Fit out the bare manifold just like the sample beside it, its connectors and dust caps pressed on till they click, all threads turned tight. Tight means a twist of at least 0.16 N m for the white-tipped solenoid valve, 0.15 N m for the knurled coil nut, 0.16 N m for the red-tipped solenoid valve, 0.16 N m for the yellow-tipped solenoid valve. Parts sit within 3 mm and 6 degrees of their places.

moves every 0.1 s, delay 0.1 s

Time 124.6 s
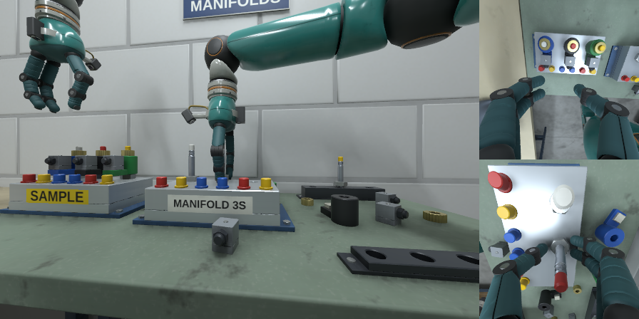C500 R493505327500600500483500599034t500474645i512525647m488525646e559450295 L410470325500600500600500491044t500532646i512470647m488470647e376442266 E506500

R501500501500444500500e501505501
R501501501500443500500
R501500501501443500500e501504501
R500500501501443500500
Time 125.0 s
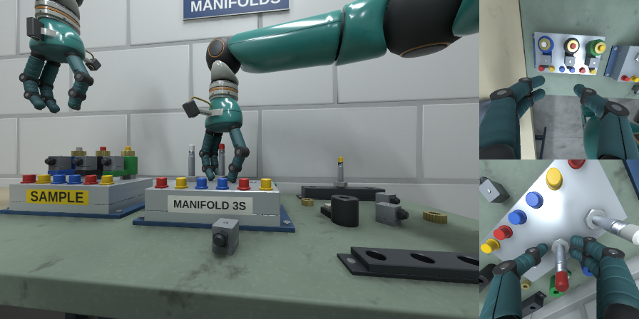C500 R493506328500600500420500561034t500474645i512525647m488525646e560452296 L410470325500600500600500491044t500532646i512470647m488470647e376442266 E506500

R500500501500444500500
R500500501500444500500e498502501
R500500501500443500500
R500500501501443500500
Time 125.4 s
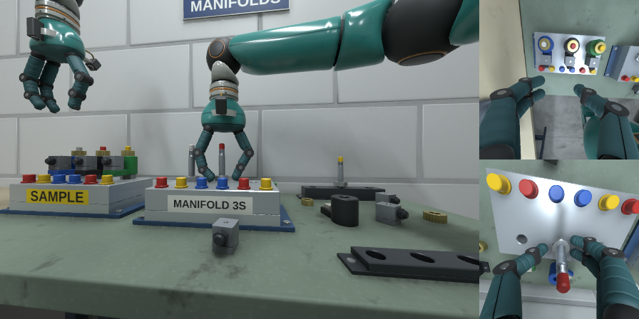C500 R493505328500600500405500469034t500474645i512525647m488525646e559454296 L410470325500600500600500491044t500532646i512470647m488470647e376442266 E506500

R499501501501444500500
R499500501500444500500e499503500
R499500500500443500500
R499500500500443500500e499502500
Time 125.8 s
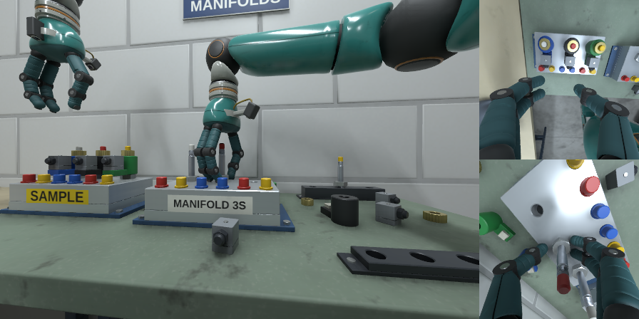C500 R493505328500600500451500413034t500474645i512525647m488525646e559456296 L410470325500600500600500491044t500532646i512470647m488470647e376442266 E506500

R499501500501443500500
R499500500501443500500
R499500500500447500500t500505500i500495500m500495500e499502500
R499500500500456500500
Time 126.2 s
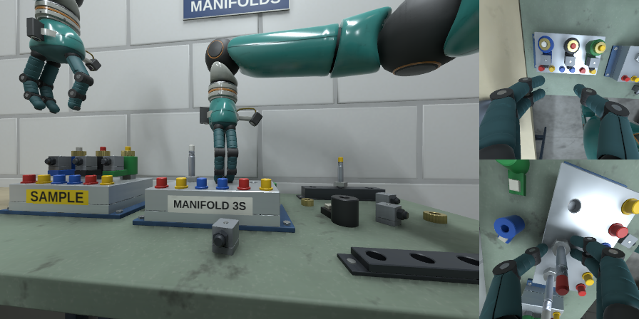C500 R492506328500600500543500410034t500474645i512525647m488525646e558458297 L410470325500600500600500491044t500532646i512470647m488470647e376442266 E506500

R499500500500467500500t500505500i500495500
R500500500500483500500t500505500i500495500m500501500
Rt500505500i500495500
Rt500505500i500495500
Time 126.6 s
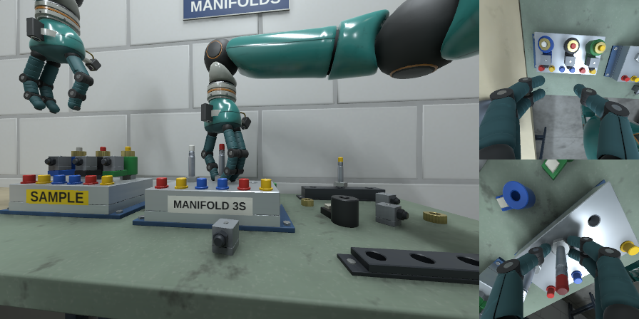C500 R492506328500600500575499433024t500480645i512520647m488521647e558458297 L410470325500600500600500491044t500532646i512470647m488470647e376442266 E506500

R500500500500506500500t500502500i500499500m500498500
R500500500500520500500t500505498i500496498m500495499
R501500500500534500500t500509496i500493497m500492498e503496499
R501500500500546500500t500510496i500492497m500492498
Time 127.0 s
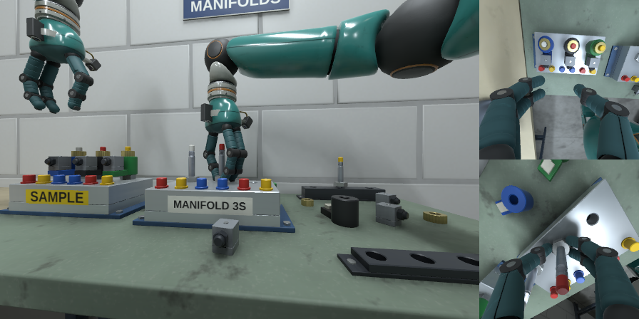C500 R492506329500600500560500420020t500482646i512518647m488521646e558458297 L410470325500600500600500491044t500532646i512470647m488470647e376442266 E506500

R500500500500553500500t500510496m500492498
R500500500500556500500e501495499
R500499500500557500500i500492498m500491498
R500499500500557500500t500511496i500491497m500490497
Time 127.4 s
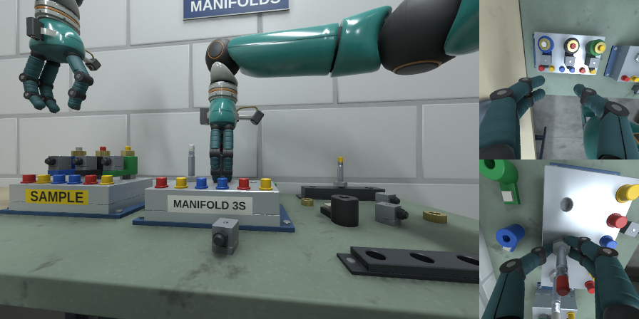C500 R493506328500600500484500401019t500483645i512517646m488521646e559456296 L410470325500600500600500491044t500532646i512470647m488470647e376442266 E506500

R500500500500557500500t500512495i500490497m500489497
R500500500500557500500t500513495e501494499
R500499501500557500500
R500499501500557500500
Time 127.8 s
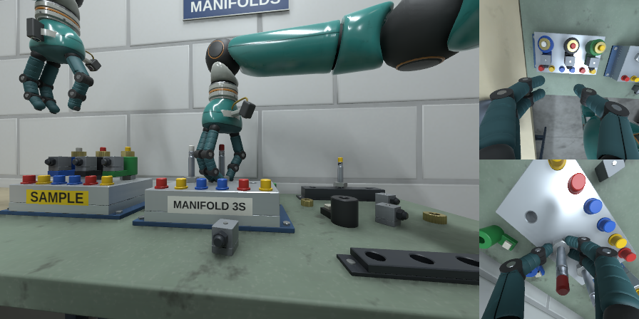C500 R493506328501600500421501438018t500483645i512517646m488521646e559455296 L410470325500600500600500491044t500532646i512470647m488470647e376442266 E506500

R500499501500557500500
R500499501500557500500e500494499
R500499501500557500500
R500499501500557500500e501493499
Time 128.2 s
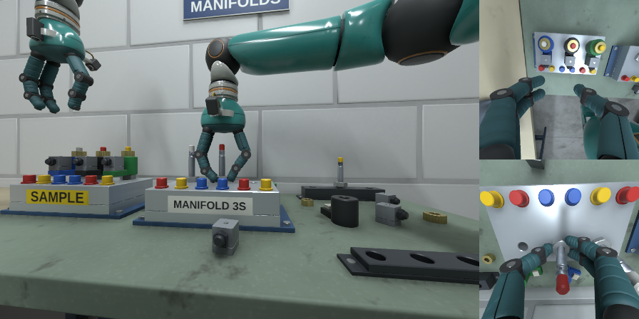C500 R493506327500600500402500519018t500483645i512517646m488520646e559454296 L410470325500600500600500491044t500532646i512470647m488470647e376442266 E506500

R501499502500557500500
R501499502500557500500
R501499502500557500500e500493498
R501500502500557500500
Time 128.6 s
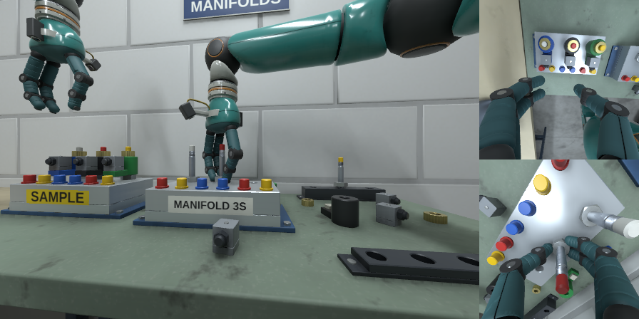C500 R492506327500600500449500586018t500483645i512517646m488520646e560452296 L410470325500600500600500491044t500532646i512470647m488470647e377442266 E506500

R501499501499557500500
R501499501499557500500e499492498
R501500501499557499500
R501500501500558499500
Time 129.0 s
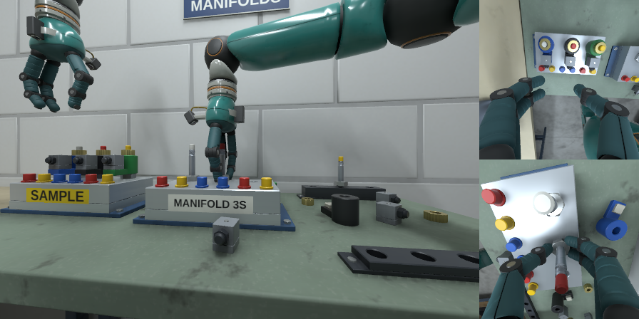C500 R492505327500600500532500595018t500482645i512516646m488520646e559448295 L410470325500600500600500491044t500532646i512470647m488470647e377442266 E506500

R501500501500554500500t500508497i500494498m500494498e498492498
R502499500500545500500t500501500i500499500m500499500
R502499500499533500500t500499500i500501500m500501500
R501500500499517500500t500498500i500503500m500503500
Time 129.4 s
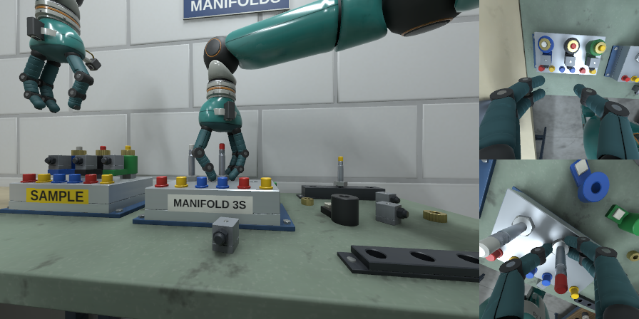C500 R492505328500600500589500545020t500481646i512516647m488520646e558445294 L410470325500600500600500491044t500532646i512470647m488470647e377442266 E506500

R500500499500505500500t500497500i500504500m500504500
R500500499t500494499i500508500m500506500
Ri500508500m500503500
Rm500501500
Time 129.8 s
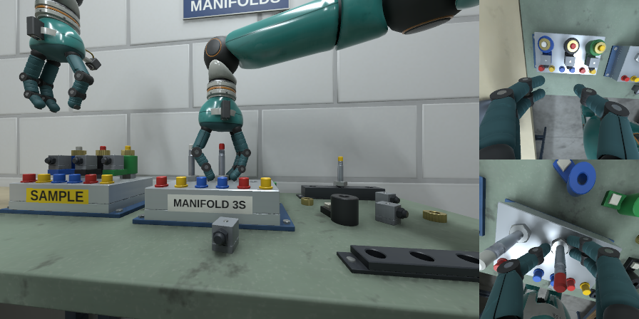C500 R492505328500600500595500531028t500477646i512521647m488524647e558445294 L410469325500600500600500491044t500532646i512470647m488470647e376442266 E506500

R500500500500494500500t500499500i500502500
R500500500500481500500
R500500500500466500500i500499500e501504501
R501500499500454500500
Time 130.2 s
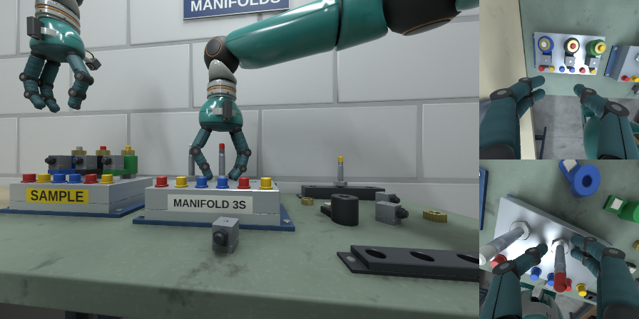C500 R492505328500600500587500549034t500474645i512526647m488526647e558446294 L410469325500600500600500491044t500532646i512470647m488470647e376442266 E506500

R501500499500447500500e503505501
R501500499501444500500
R501500500501443500500
R502501500500443500500e501506502
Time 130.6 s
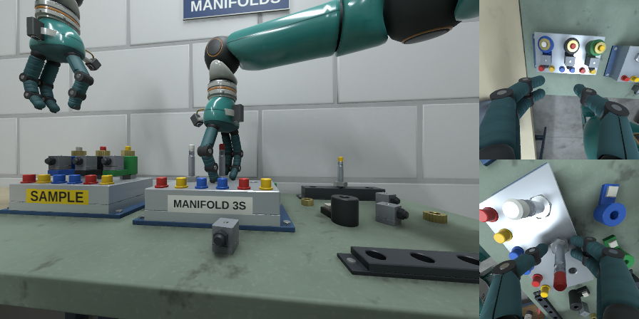C500 R492505327500600500525500597034t500474645i512525647m488525647e559449295 L410470325500600500600500491044t500532646i512470647m488470647e376442266 E506500

R501500500500443500500
R501500500500444500500
R501501501500444500500e501506502
R501500502500444500500
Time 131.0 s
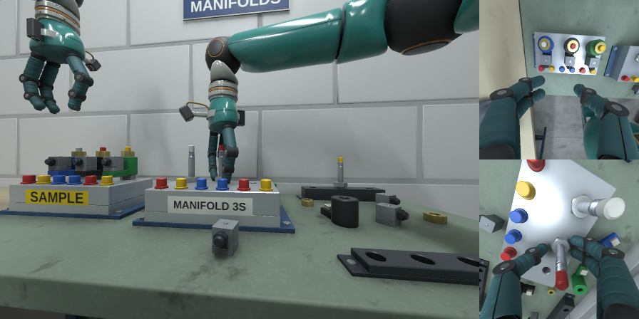C500 R493506327500600500453500588034t500474645i512525647m488525647e560452296 L410470325500600500600500491044t500532646i512470647m488470647e376442266 E506500

R500500501500443500500
R500500500501443500500e500503501
R500500501501443500500
R500500501500443500500
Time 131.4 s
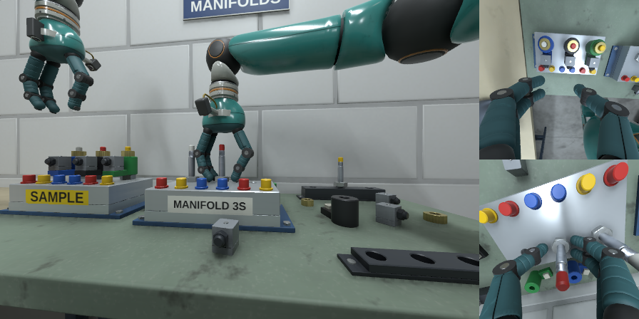C500 R493505328500600500401500512034t500474645i512525647m488525646e560454296 L410470325500600500600500491044t500532646i512470647m488470647e376442266 E506500

R500500501500444500500e498503501
R500500501500444500500
R499500501501443500500
R499501501500443500500e499502500
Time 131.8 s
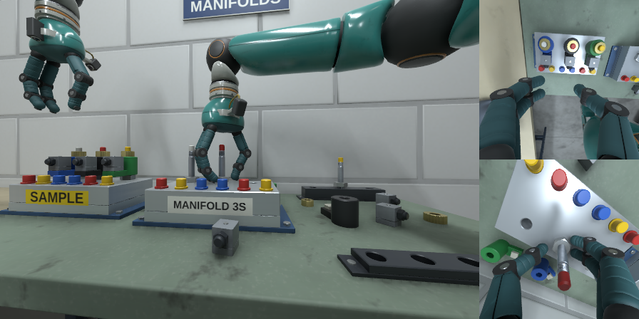C500 R493506328500600500426500433034t500474645i512525647m488525646e559456296 L410470325500600500600500491044t500532646i512470647m488470647e376442266 E506500

R499500501500443500500
R499500500501444500500
R499501500501444500500
R499500500500443500500e499501500
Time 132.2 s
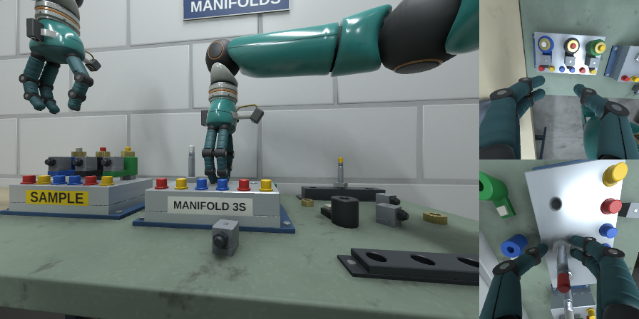C500 R493506329500600500502500400034t500474645i512525647m488525646e559458297 L410470325500600500600500491044t500532646i512470647m488470647e376442266 E506500

R499500500500446500500t500504500i500495500m500495500
R499500500500455500500
R499500499500468500500t500504500i500495500m500495500
R500500500500484500500t500504500i500495500m500501500
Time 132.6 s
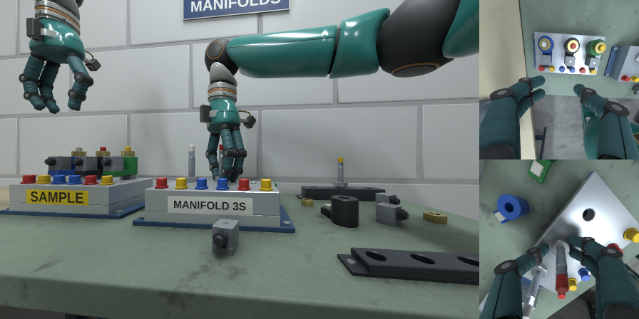C500 R492506328501600500568499427027t500477645i512522647m488522647e558458297 L410470325500600500600500491044t500532646i512470647m488470647e376442266 E506500

Rt500504500i500495500m500501500
Rt500504500i500494500
R500500500500506500500t500504500i500500499
R500500500500520500500t500507497i500493497m500493498
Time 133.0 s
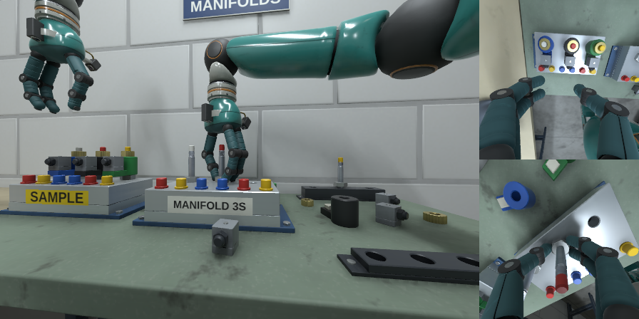C500 R492506328501600500574499433022t500481645i512518647m488523647e558459297 L410470325500600500600500491044t500532646i512470647m488470647e376442266 E506500

R500500500500535500500t500517492i500486494m500486495e502496499
R501500500500547500500t500518492i500484494m500484495
R501499500500555500500i500484494
R500499500500558500500t500518492m500485495e502497499
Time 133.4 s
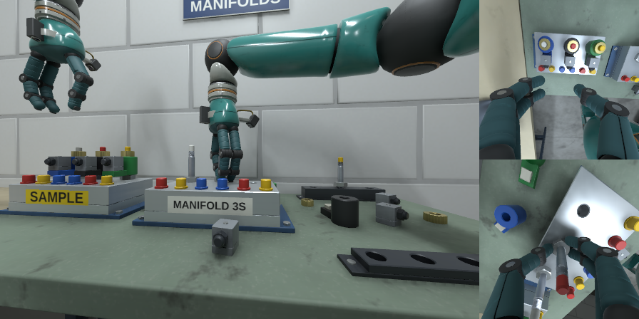C500 R492506329501600500535500406018t500483644i512516646m488521646e558458297 L410470325500600500600500491044t500532646i512470647m488470647e376442266 E506500

R500499500500558500500t500519491i500484494m500483494
R500499500500558500500t500522489i500482493m500481493e501493499
R500499500500558500500t500524488i500480492m500479492
R500499501500558500500
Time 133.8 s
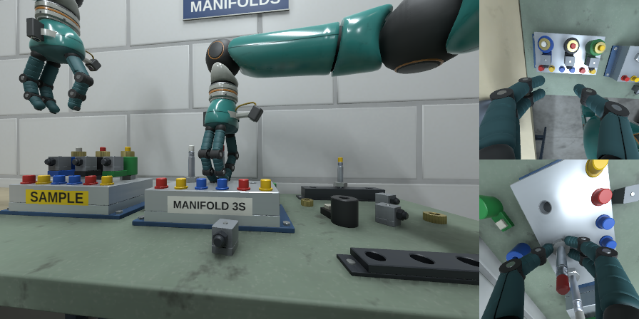C500 R493505328501600500442500419017t500483644i512516646m488521646e559455297 L410470325500600500600500491044t500532646i512470647m488470647e376442266 E506500

R500499501500559500500
R500499501500559500500e500494499
R500499501500558500500
R500499502500559500500
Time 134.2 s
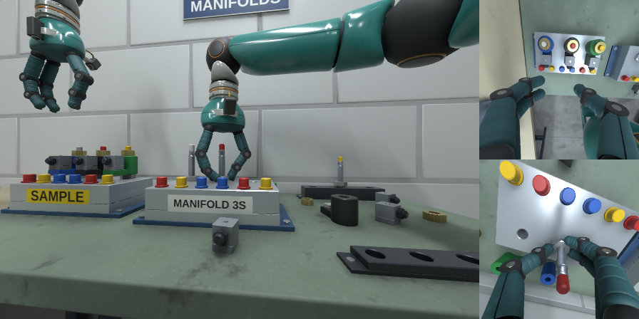C500 R493506328500600499402500482017t500483644i512516646m488520646e560455296 L410470325500600500600500491044t500532646i512470647m488470647e376442266 E506500

R500499502500556500500e500493499
R501499502500549499500
R501499502500541499500
R501499502500534500500
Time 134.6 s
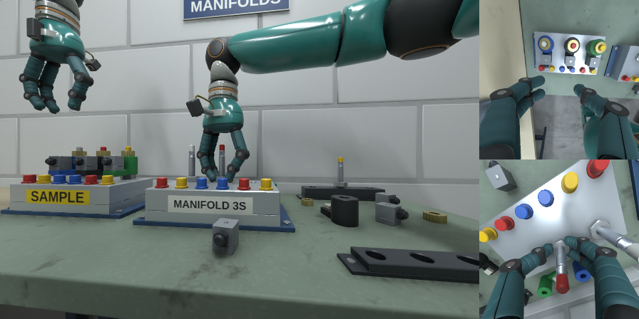C500 R493506327500600500424500565017t500483644i512515646m488520646e559452296 L410470325500600500600500491044t500532646i512470647m488470647e376442266 E506500

R502499502500528500500
R502499502500525500500
R502499502500520499500
R503499502500511499500
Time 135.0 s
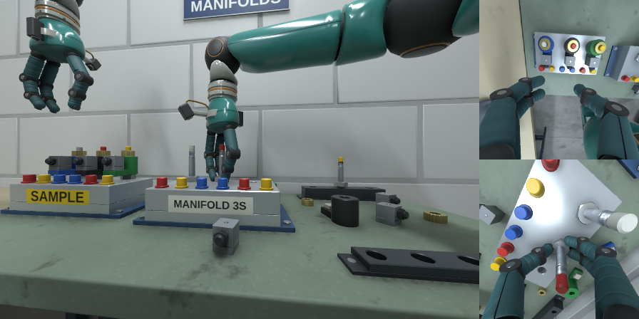C500 R492506327500600500452500588017t500483644i512515646m488520646e560452296 L410470325500600500600500491044t500532646i512470647m488470647e377442266 E506500

hold
hold
R503499502500506500500e500495499
R503499502500510500500
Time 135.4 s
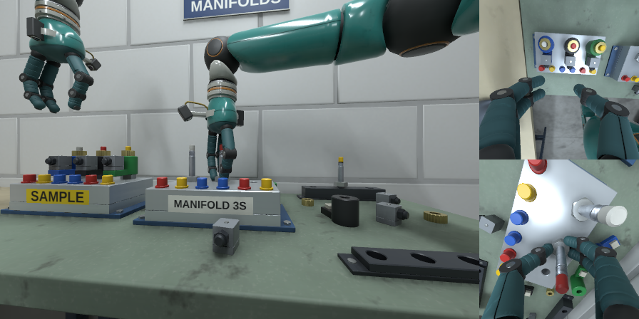C500 R492506327500600500460500592017t500483644i512515646m488520646e559452296 L410470325500600500600500491044t500532646i512470647m488470647e377442266 E506500

R503499501500511500500
R503499501500511500500
R503499502499508499500
hold
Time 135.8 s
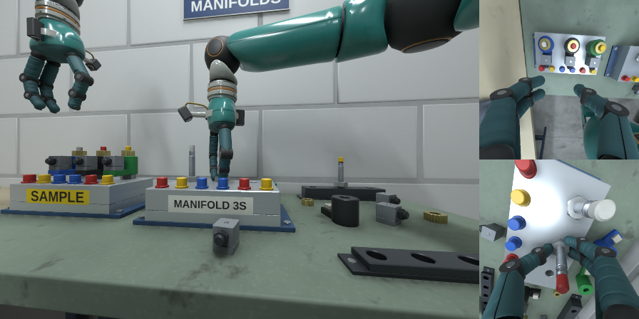C500 R492506327499600500474500597017t500483644i512515646m488521646e559450295 L410470325500600500600500491044t500532646i512470647m488470647e377442266 E506500

hold
Rt500519492i500487495m500483495
Rt500507498i500495499m500494499
Rt500499500i500501500m500501500
Rt500498500i500502500m500502500
Rt500497499i500503499m500503499
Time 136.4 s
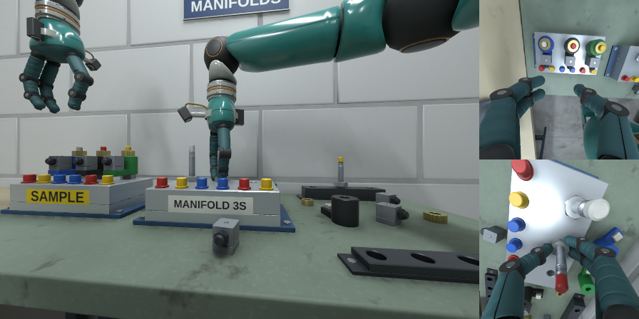C500 R492506327500600500476500597020t500482645i512515647m488522647e559450295 L410470325500600500600500491044t500532646i512470647m488470647e377442266 E506500

Rt500497500i500504500m500504500
Rt500492500i500511500m500506500
Ri500512500m500503500
Ri500510499m500501500
